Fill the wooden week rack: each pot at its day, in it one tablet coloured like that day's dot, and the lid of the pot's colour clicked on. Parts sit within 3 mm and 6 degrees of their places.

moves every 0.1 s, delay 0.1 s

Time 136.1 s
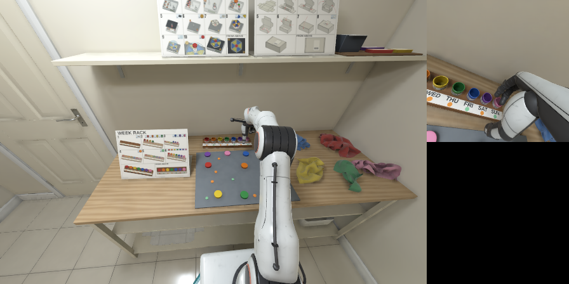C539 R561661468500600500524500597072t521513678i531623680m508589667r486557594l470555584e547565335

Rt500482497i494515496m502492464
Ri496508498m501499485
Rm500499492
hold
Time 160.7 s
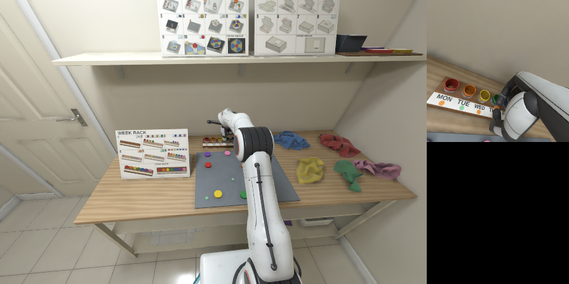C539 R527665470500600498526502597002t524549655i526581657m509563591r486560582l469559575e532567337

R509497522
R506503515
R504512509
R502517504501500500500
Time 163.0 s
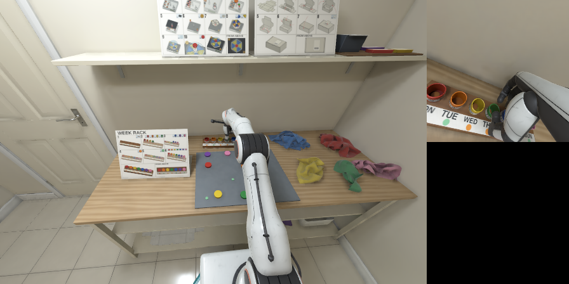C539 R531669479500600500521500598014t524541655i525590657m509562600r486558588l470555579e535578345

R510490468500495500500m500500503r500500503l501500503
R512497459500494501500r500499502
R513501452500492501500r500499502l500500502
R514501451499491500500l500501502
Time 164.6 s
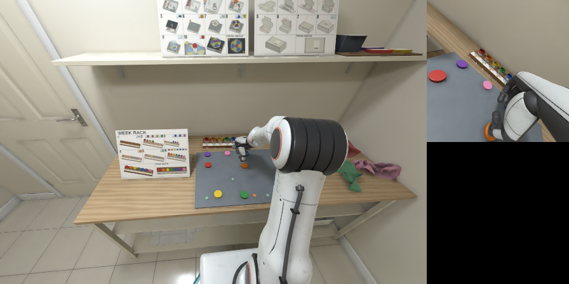C539 R547666423500600501481499598013t524542655i525591657m509562605r486557594l470556585e545542306

R509502465499492501500
R510503461499492501500
R511503456499491500500
R512504452499490500500
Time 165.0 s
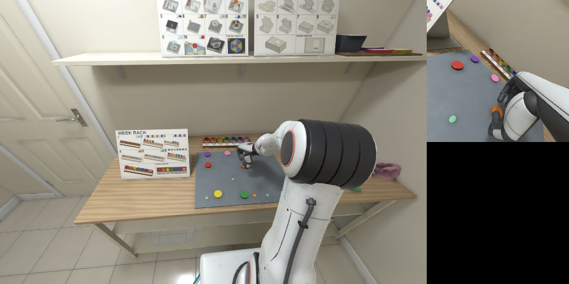C539 R550667408500600501471499596013t524542655i525591657m509562605r486557594l470556585e546539297

R513504449499490500500
R513505446498491500500
R512505446498492500500
R511506447498492500500
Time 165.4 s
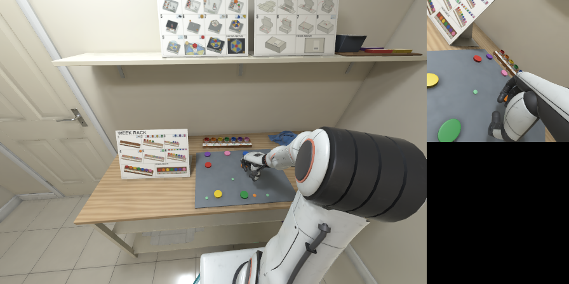C539 R556669387500600502458499591013t524542655i525591657m509562605r486557594l470556585e546536286

R509508455498494500500
R506511463498496500500
R504516475
R503519486
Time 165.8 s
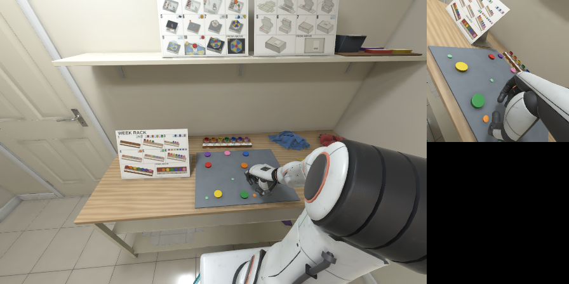C539 R559672367500600502450498587013t524542655i525591657m509562605r486557594l470556585e544534277

R501518494
R500512498
R500505500
R500501500
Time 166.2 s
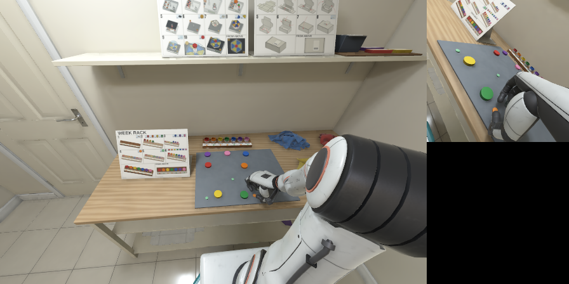C539 R560679363500600500449499586013t524542655i525591657m509562605r486557594l470556585e547535280

hold
hold
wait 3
R501503500t500505500i500495500
R502507501
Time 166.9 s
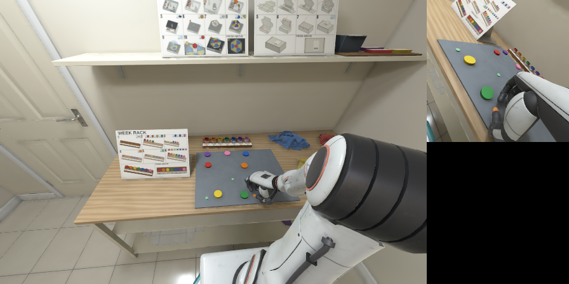C539 R560679363500600500449500586013t524542655i525591657m509562605r486557594l470556585e547535281

R502509501i500495500
R501508500t500502500i501495500
Rt500502500i501495500
Rt500503500i501495500
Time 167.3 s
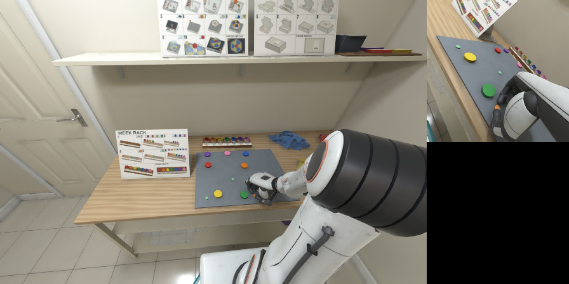C539 R560683364500600500449500586004t524548655i525585657m509562605r486557594l470556585e549536284

Rt500503500i500495500
Rt500504500
R500500500t500501499i500498499r500500499l500500499
Rt501503497i501496497m500500496r500500496l500500496
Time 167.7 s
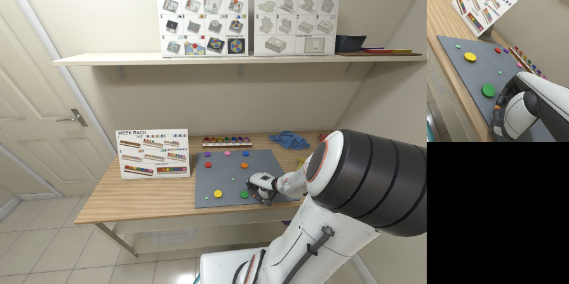C539 R561683364500600500449500586001t524549656i526582658m509562605r486557594l470556585e549536284

R500499500l501500496
R500492500t501505498i501495498m500500495r500500496l501501496
R500485501m500500495r500500496l501501496
R501481508500501500500t500505499i500496499r500500496
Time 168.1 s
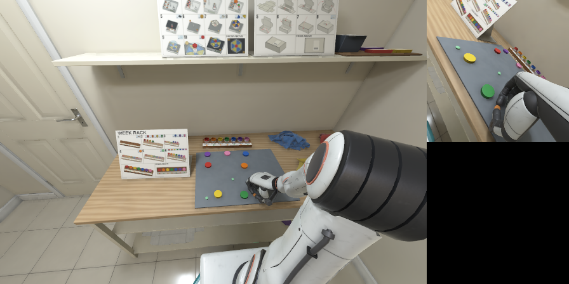C539 R561681364500600500449500586002t525548655i526581657m509562600r486557589l470556580e548535283

R501480518500503500500t500503499i500497499m500500496r500501496l500501497
R501484533499505500500l500501499
R500490544499506500500t500504498r500501499
R500493551500508500500m500500501r500501501
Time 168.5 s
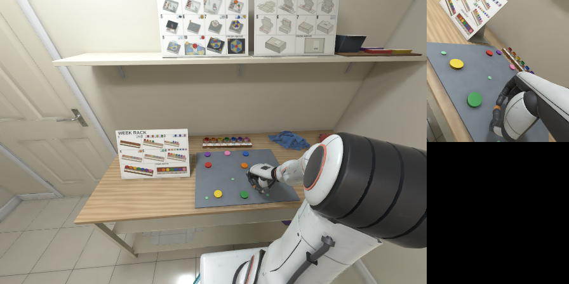C539 R561673375500600499454501589002t524548655i526581657m509562595r486558585l470558577e547535282

R500493553501510500500
R499493553502510500500
R498493552502510500500i501496498r499500500
R498493549502511500500m500501499r499500499
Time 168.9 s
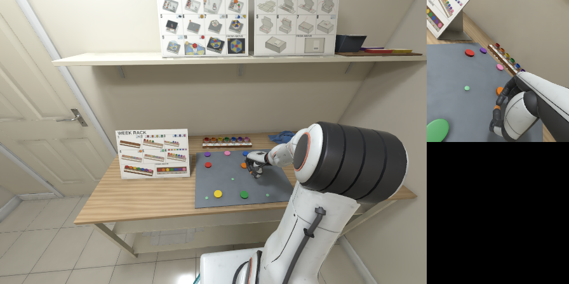C539 R561671397500600499467501594002t524549655i526581658m509562596r486559586l470558577e549538293

R498493544502510500500t501505498i501495497m500501498r500501498l500500499
R498494539502509500500m500501497r500501497l500500498
R499495535502509499500m500500497r500501497
R499495533501508499500t500505498l501501498
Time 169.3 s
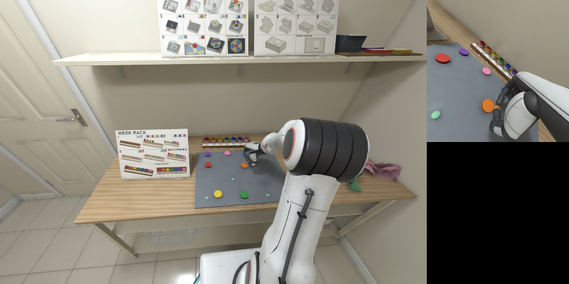C539 R560669416499600499481501598002t525548655i526581657m509563594r486559583l469558575e549542304

R499495531501508500500
R499495529502507500500
R498496527502507499500
R498496526501507499500
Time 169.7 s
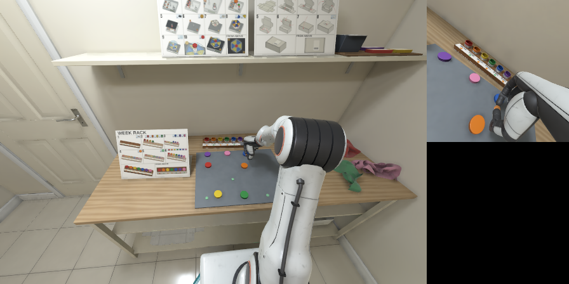C539 R559668429499600499492501600002t524548655i526581657m509563592r486560582l470559574e549545311

R499496527501507500500
R499496528501506500500
R499496530501507499500
R499496532501507499500
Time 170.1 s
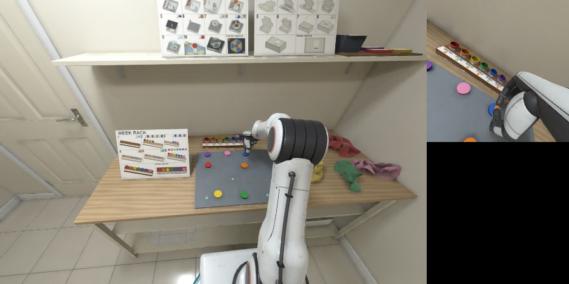C539 R559666442499600499502501600002t524548655i526581657m509563592r486560582l470559574e548550318

R498495535501508499500
R498495541501509499500
R498494547501509500500
R498495548501508500500
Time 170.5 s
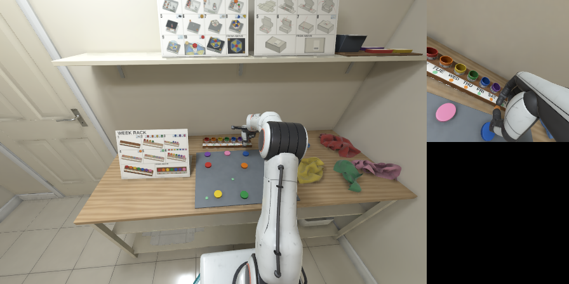C539 R558665459500600499514501599002t524548655i526581657m509563592r486560582l470559574e547558329

R498495544501507499500
R498499536502505499500
R499504528502503499500
R500512518
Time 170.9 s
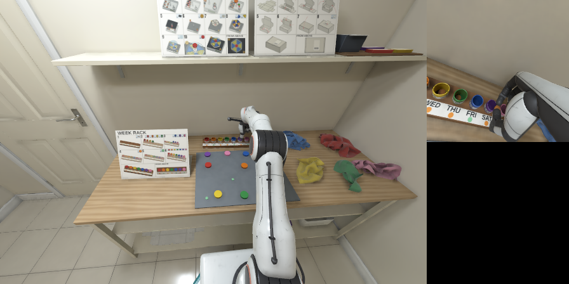C539 R557664477500600499523501597002t524548655i526581657m509563592r486560582l470559574e546573342

R500517509
R500515503
R500510500i500496498
R500504499t500504498i500497499m500500501r500500501l500499501
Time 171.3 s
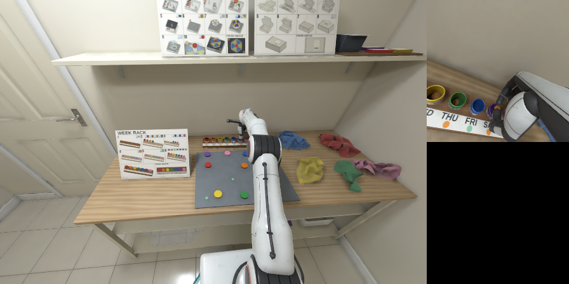C539 R557671481500600500524500597002t524548655i526581657m509563592r486560582l470559574e546581346

Rm500500502r500500502l500499502
Rm500500503r500499503l501499503
Rm500500503
hold
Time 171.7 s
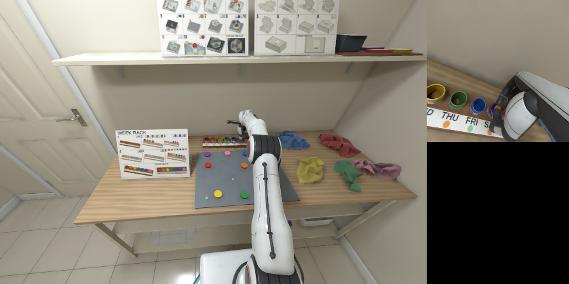C539 R557672481500600500524500597002t524549655i526581658m509563595r486559585l470557577e546581347

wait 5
R500498498
hold
hold
R500500499
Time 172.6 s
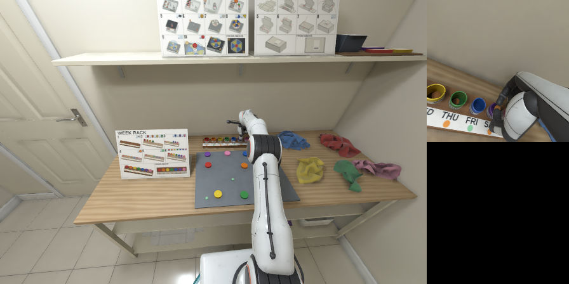C539 R557671480500600500524500597002t524549655i526581658m509562596r486559585l470557577e546581346

Rt500503499
Rt500501500i500499500
R500498499500501500500t500499500i500501500
R500499499500502500500t500498500i500502500
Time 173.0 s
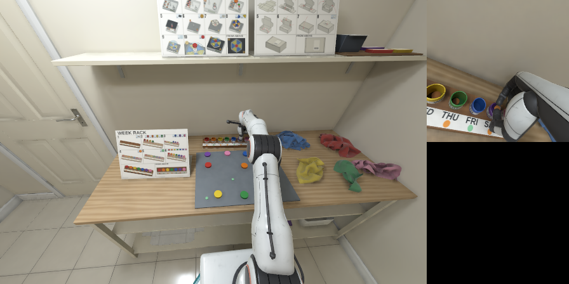C539 R557672480500600500524500597002t524549655i526581658m509562596r486559585l470557577e546581346

Rt500497500i500503500
R500499499500501500500t500493499i499508499m500500503r500500503l500499502
R500497499500502500500i499508499r500499506l500498505
R499492499t500497500m500501505r500499507l500499506
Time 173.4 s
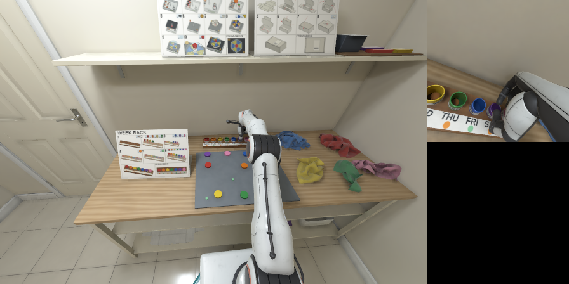C539 R557672480500600500526500597008t524545655i525585657m509563597r486559586l470557578e545581346

R498486497m500500503r500499504l501499503
R495483489m500500503r500500502l501500502
R491485481500501500500m500500503r500500501
R486491471500502500500l500500501
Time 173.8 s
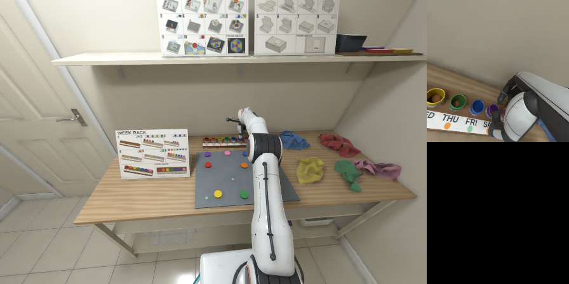C539 R556667479500600500527500596014t524542655i525591657m509563602r486557592l470555583e545577344

R482497463500503500500m500500502l500500501
R479501457500503500500m500499502r500500501
R477502455499504500500
R477502454498504500500
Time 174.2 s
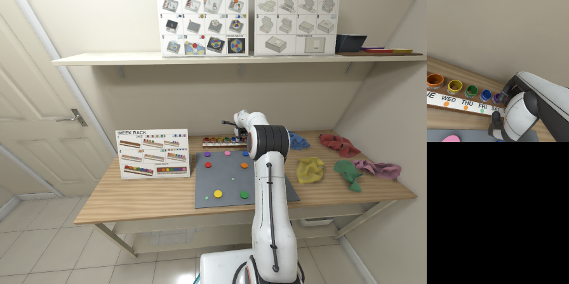C539 R548665464500600501531499595014t524542655i525591657m509562605r486557593l470555585e541562333

R478502455499504500500
R478503454499505500500
R477503455498505500500
R477503454498505500500
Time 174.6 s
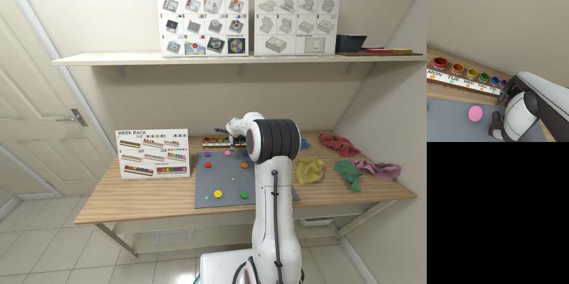C539 R538666445500600502538498593013t524542655i525591657m509562605r486557594l470555585e536550320

R476503452499505500500
R476502451499505500500
R477502453498505500500
R476503452498505500500
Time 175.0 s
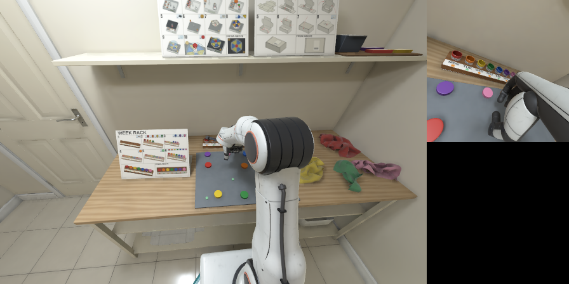C539 R528667425500600502544498590013t524542655i525591657m509562605r486557594l470555585e533543307

R476504452498506500500
R476503452498506500500
R476503452499505500500
R477503453499504501500
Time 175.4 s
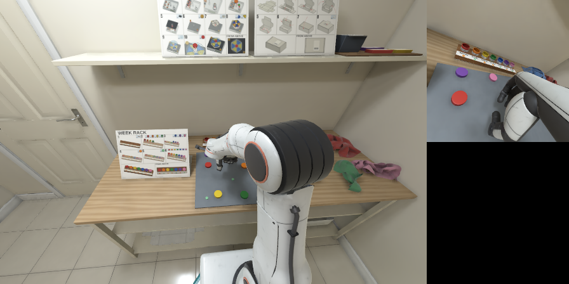C539 R517668404500600501552499586013t524542655i525591657m509562605r486557594l470555585e530538295

R476504453498504501500
R476503453498504500500
R476503452498504500500
R477503454498504501500
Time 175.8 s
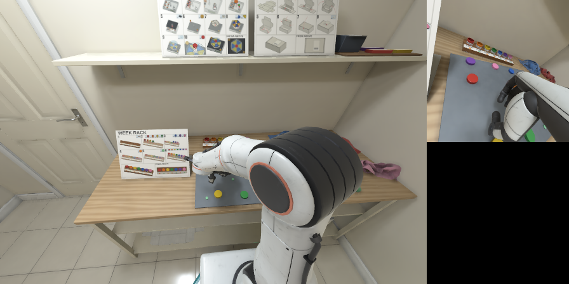C539 R507669383501600502557498582013t524542655i525591657m509562605r486557594l470555585e530536285

R478504457498503501500
R482507464498502501500
R485510472
R490515482
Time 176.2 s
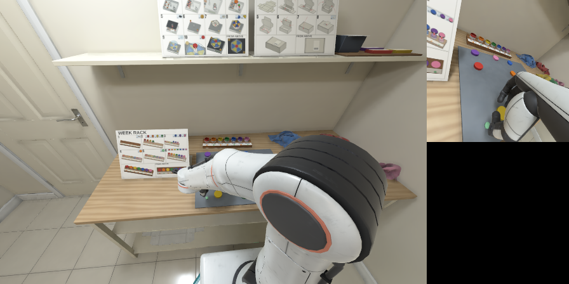C539 R498671365501600502561498579013t524542655i525591657m509562605r486557594l470555585e531535279

R495518491
R498515496
R500510499
R501504500
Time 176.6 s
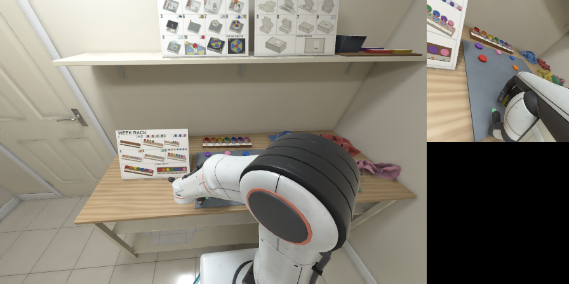C539 R495678360500600501561499579013t524542655i525591657m509562605r486557594l470555585e527536282

R501501500
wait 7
R501500500
hold
hold
hold
